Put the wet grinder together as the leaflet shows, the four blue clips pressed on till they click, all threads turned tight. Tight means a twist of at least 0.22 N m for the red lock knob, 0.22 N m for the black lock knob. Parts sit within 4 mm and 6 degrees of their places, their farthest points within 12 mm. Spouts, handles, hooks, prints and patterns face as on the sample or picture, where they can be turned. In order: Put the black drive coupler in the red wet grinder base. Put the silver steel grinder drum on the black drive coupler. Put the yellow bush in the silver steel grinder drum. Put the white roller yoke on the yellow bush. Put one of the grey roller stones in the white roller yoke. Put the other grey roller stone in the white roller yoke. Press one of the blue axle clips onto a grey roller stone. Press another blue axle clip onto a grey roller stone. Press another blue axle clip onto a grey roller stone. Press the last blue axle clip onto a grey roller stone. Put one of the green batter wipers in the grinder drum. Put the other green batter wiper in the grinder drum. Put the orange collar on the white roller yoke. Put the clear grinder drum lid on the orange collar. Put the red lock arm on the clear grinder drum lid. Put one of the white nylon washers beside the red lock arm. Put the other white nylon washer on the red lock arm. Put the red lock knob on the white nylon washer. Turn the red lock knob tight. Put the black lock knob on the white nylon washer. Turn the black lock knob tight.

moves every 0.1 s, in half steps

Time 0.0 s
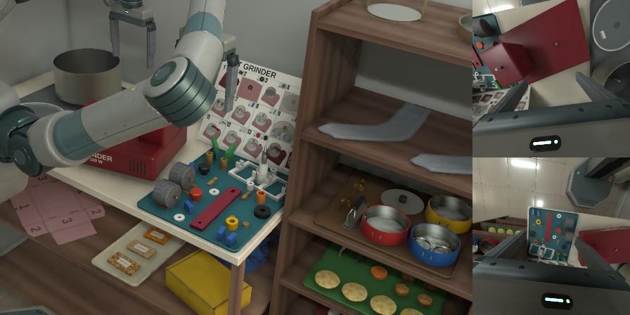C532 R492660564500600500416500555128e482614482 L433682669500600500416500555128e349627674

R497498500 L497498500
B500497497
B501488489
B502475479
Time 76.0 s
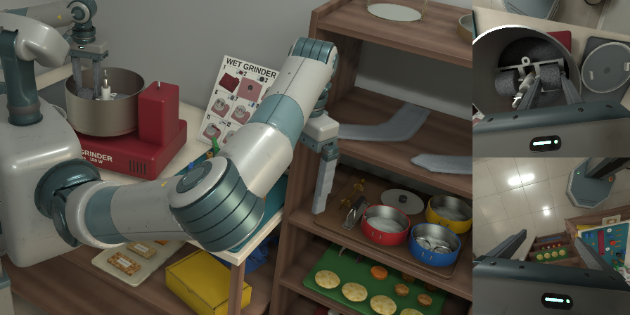C532 R538660474500600500441500581128e500614401 L399707659500600500403500526050e318665659

L499500498500500500510
L499498498500500500507
L499492496
L499458498
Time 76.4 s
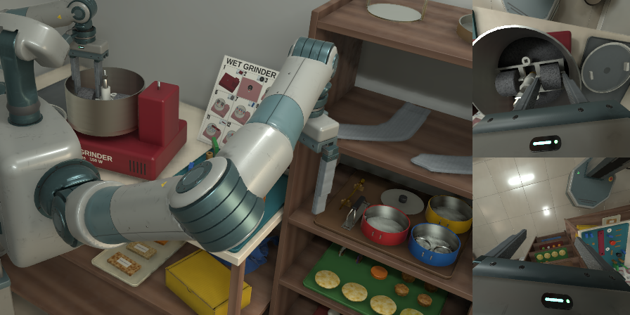C532 R538660474500600500441500581128e500614401 L399706659500600500403500526060e319665659

L501424504500498500500
L515408529500490500500e529454511
L528414560500480500500
L543430589500472500500
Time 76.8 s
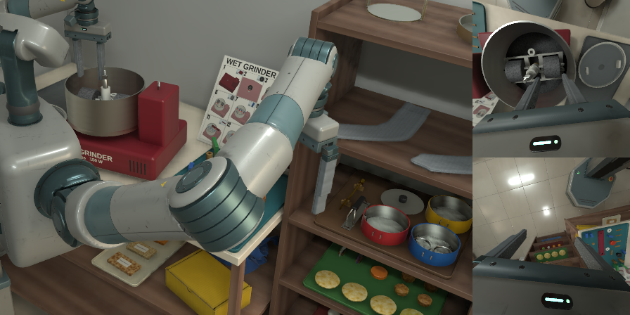C532 R538660474500600500441500581128e500614401 L402693664500600499402500519057e323659660

L553446606500466500500
L571456602502462499500
L588462589503458501489e592442520
L604468558503456501500e604436517
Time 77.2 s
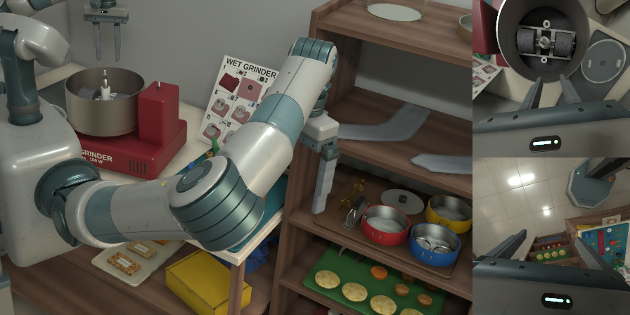C532 R538660474500600500441500581128e500614401 L414685681500600499400500498046e335650664

L615474530503456501500e607438512
L623482498502456499500
L630490476504456499500
L630494459502458499500
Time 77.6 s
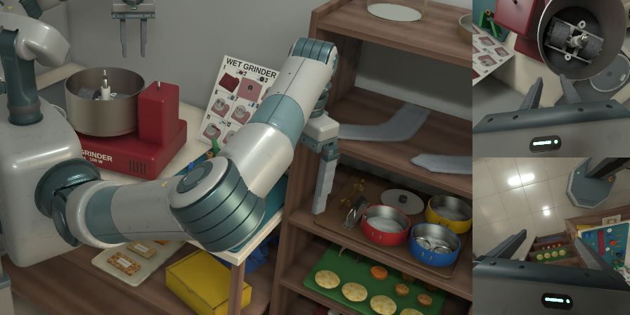C532 R538660474500600500441500581128e500614401 L435683681499600499404499472046e353641665

L631496450502460499500
L630498447501462497500e614462491
L629498445501462497500e613462484
L626500444501462497500e614466480
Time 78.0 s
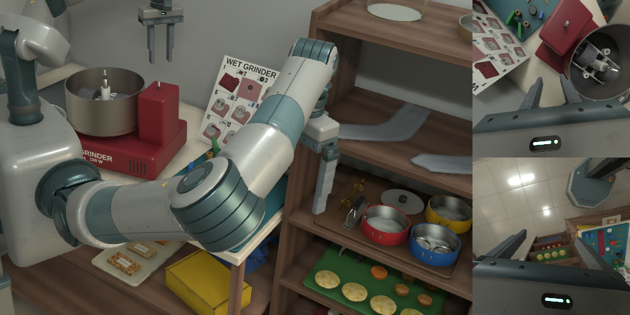C532 R538660474500600500441500581128e500614401 L457682673499600500412499452046e372634664

L626500442499462498500e619472476
L623506440499460498500e622478473
L619514435499458498500e614484469
L606532429502456499500
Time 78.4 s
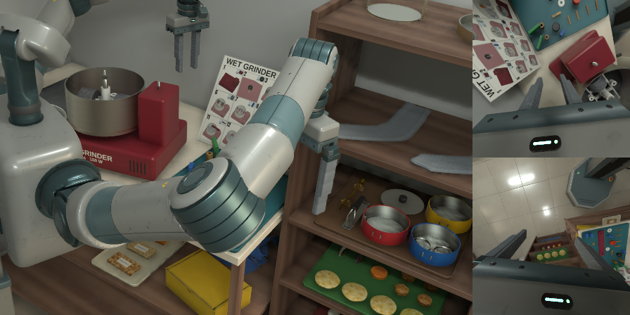C532 R538660474500600500441500581128e500614401 L477684663499600499426499433046e391630660

L590550425501456497500
L565570421501454497500
L542588421499454498500
L516600422499456498500
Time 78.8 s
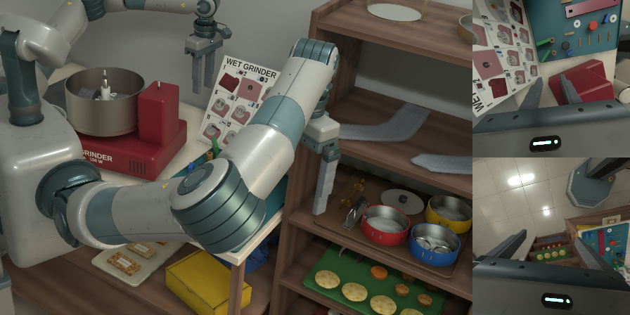C532 R538660474500600500441500581128e500615401 L488694651500600500443500418046e403631657

L495610423499458498500e513524506
L482614426499460498500
L473616427499460498500
L472616427497462499500
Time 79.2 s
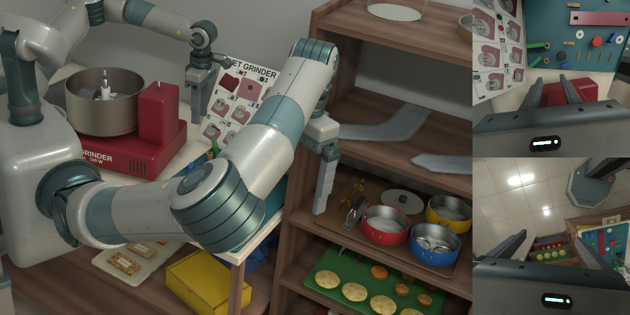C532 R538660474500600500441500581128e500615401 L486715637500600501467501406046e404635658

L472614429498464501500
L474604435498466501500
L477592442500470500500e524530502
L482570457499476498500e519520499
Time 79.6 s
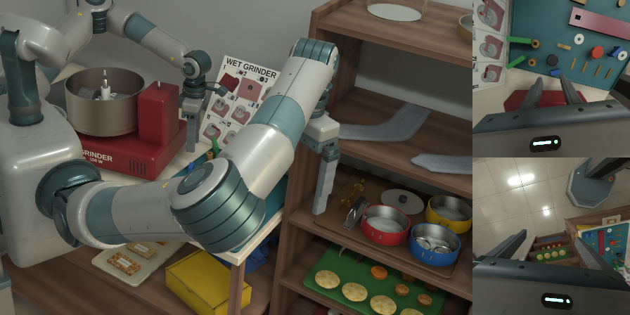C532 R538660474500600500441500581128e500615401 L483733627500600500486500401046e407641659

L485548469499484498500
L490526484
hold
hold
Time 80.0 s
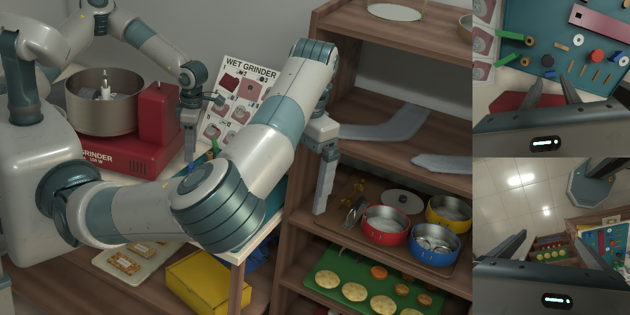C532 R538660474500600500441500581128e500615401 L482737624500600500491500400046e409642659

hold
L497498499
hold
L498502501
L496512501
L495524504
L495534504
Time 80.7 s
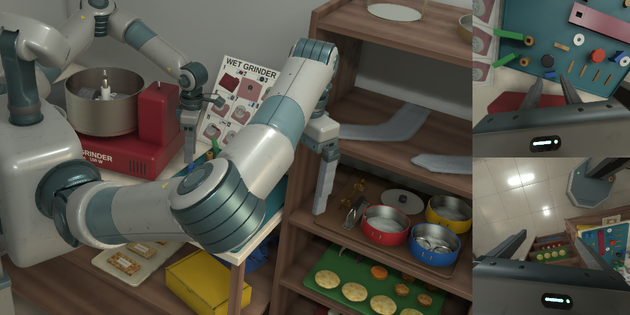C532 R538660474500600500441500581128e500614401 L481739624500600500491500400046e409643659

L497540503
L498542501
L497540499
L497530499500500500500
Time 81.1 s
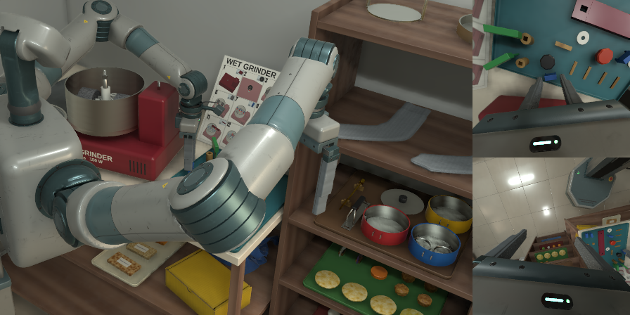C532 R538660474500600500441500581128e500614401 L481746624500600500491500400046e410647660

L497520499
hold
hold
hold
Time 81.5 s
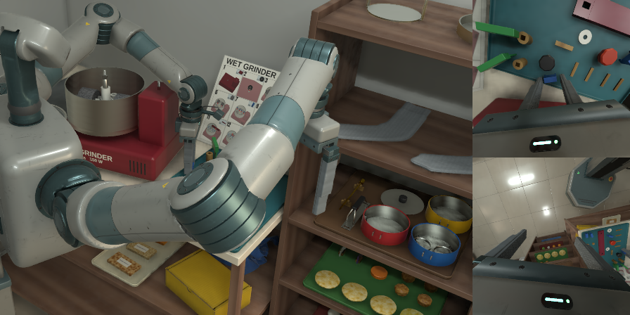C532 R538660474500600500441500581128e500614401 L481749624500600500491500400046e411649660

L498498501500500500470
hold
hold
hold
L498492501
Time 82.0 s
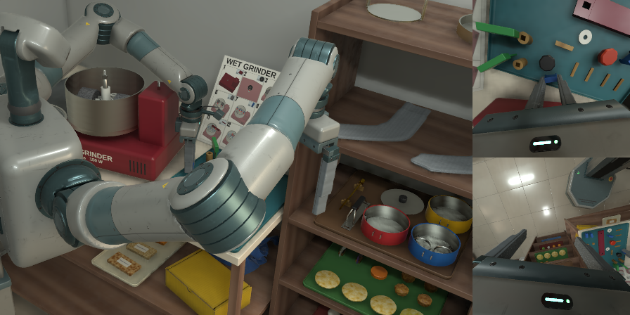C532 R538660474500600500441500581128e500614401 L481749624500600500491500400030e411649660

L498482501
L498454501
L498420501e485452493
L496412499e484448491
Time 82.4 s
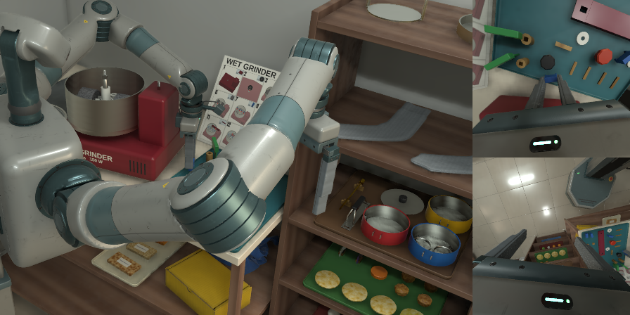C532 R538660474500600500441500581128e500614401 L482743624500600500491500400030e410646660

L496436499e489464493
L496470499
hold
hold
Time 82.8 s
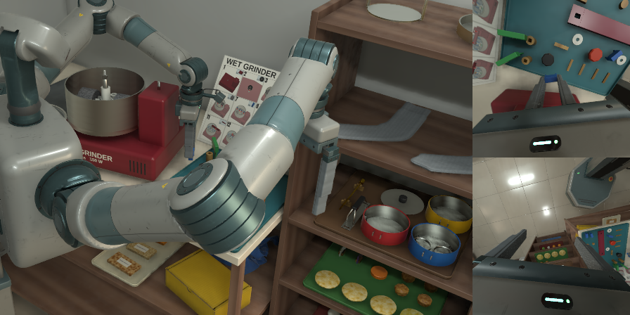C532 R538660474500600500441500581128e500614401 L481735624500600500491500400030e408641659

hold
hold
hold
hold
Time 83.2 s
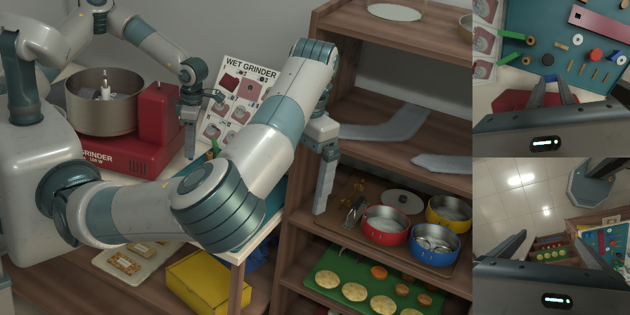C532 R538660474500600500441500581128e500614401 L481735624500600500491500400030e408641659

L496498501
hold
hold
L503454514
L508410529
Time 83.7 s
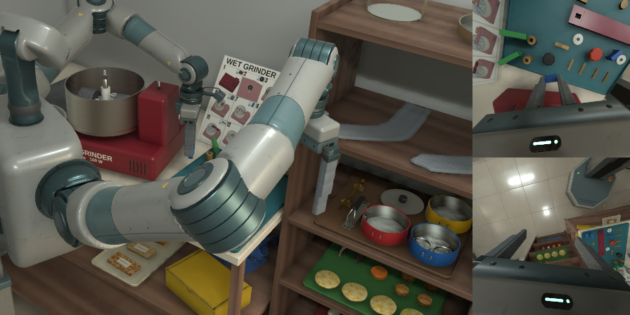C532 R538660474500600500441500581128e500615401 L482732626500600500491500400030e408641659

L514372539500502500500
L513364542
L515362541500504500500e487446481
L516362543
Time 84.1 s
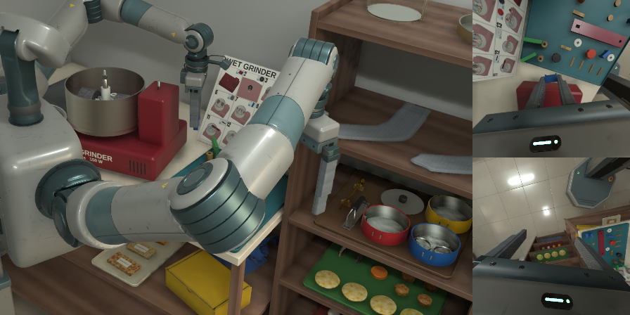C532 R538660474500600500441500581128e500615401 L484710633500600499490499401030e404633657

L515362541500504500500
L515362541
L515360541
L514360544502502499500e514452467
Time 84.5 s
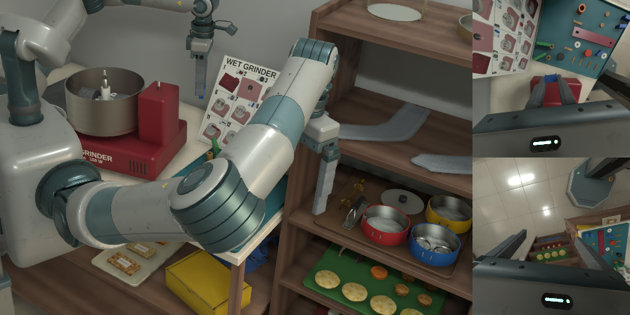C532 R538660474500600500441500581128e500615401 L487687640500600499488499401030e403625654

L513362542502504499500e521450463
L515362541
L515362541
L515362541500502500500
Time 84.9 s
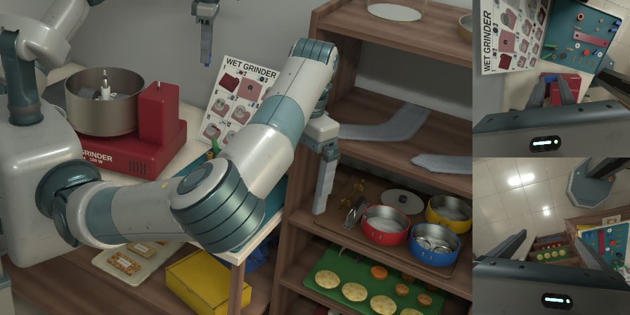C532 R538660474500600500441500581128e500614401 L490664647500600499486499401030e406617647

L513362542
L511364543502504499500e562454431
L505374543e568452422
L497384544503504501500e571458415
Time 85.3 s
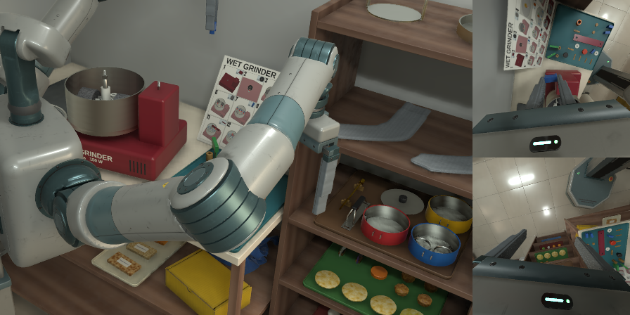C532 R538660474500600500441500581128e500614401 L493642654500600499484499401030e415609637

L472402546e546468432
L435426556502502499500e494468472
L399454562502502499500e433470516
L373476567502504499500e393478545
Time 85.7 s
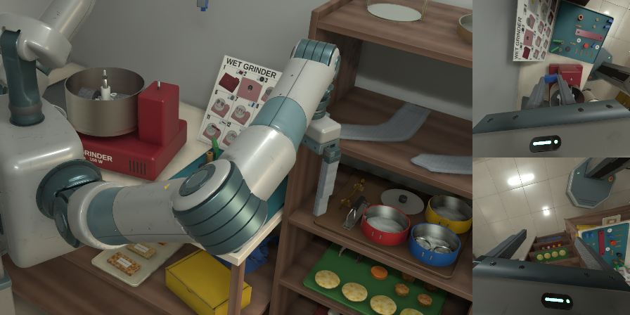C532 R538660474500600500441500581128e500614401 L483630662500600500483500401030e416603631

L364492564e377488555
L363498562e379498553
L366500559500502500500e385504548
L368500559e392508541
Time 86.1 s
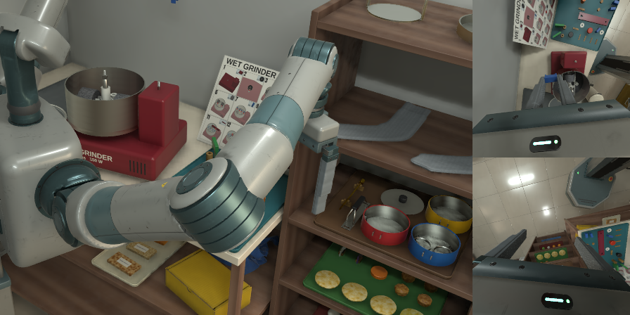C532 R538660474500600500441500581128e500615401 L461630673500600500481500402030e394601640

L366502559498504501500e393510534
L366506557e394512530
L372526540500504500500e386520531
L388558513e376540539
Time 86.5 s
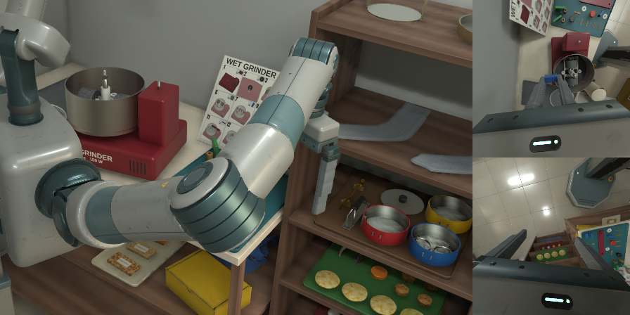C532 R538660474500600500441500581128e500614401 L439632682501600500479500402030e375603645

L413588483501504502500
L438608459
L456618444498504501500
L464622436
